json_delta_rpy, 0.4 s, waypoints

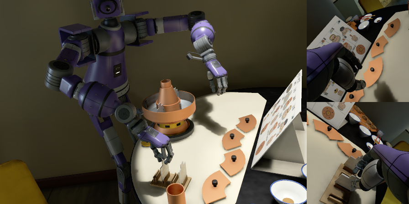R 606 -256 108, 6 2 -100, 94 33 6, 13, tips 15 32 125, 24 61 126, 6 60 126, -10 40 66. L 560 162 216, 0 0 -100, -96 29 0, 29, tips 15 -25 124, 24 -69 125, 6 -69 125, -10 -40 66. Base. Camera 1248 -812 712, -70 60 -40, 69 71 -14

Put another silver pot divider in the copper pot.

{"right": {"position": {"x": 0.9, "y": 0.3, "z": -5.0}, "rotation": {"roll": 0.1, "pitch": 0.1, "yaw": 0.1}, "grip": 0.00, "thumb": {"thumb_x": 0.8, "thumb_y": 10.9, "thumb_z": -0.9}, "index": {"index_x": 0.1, "index_y": -10.9, "index_z": -0.9}, "middle": {"middle_x": 0.0, "middle_y": -10.4, "middle_z": -0.9}, "ring": {"ring_x": 0.0, "ring_y": 0.0, "ring_z": 0.1}}, "left": {"position": {"x": 0.1, "y": 0.0, "z": 0.1}, "thumb": {"thumb_x": 0.1, "thumb_y": 0.2, "thumb_z": 0.0}, "index": {"index_x": -0.2, "index_y": 0.2, "index_z": -0.2}, "middle": {"middle_x": 0.1, "middle_y": -0.1, "middle_z": -0.2}, "ring": {"ring_x": 0.0, "ring_y": 0.0, "ring_z": 0.4}}}
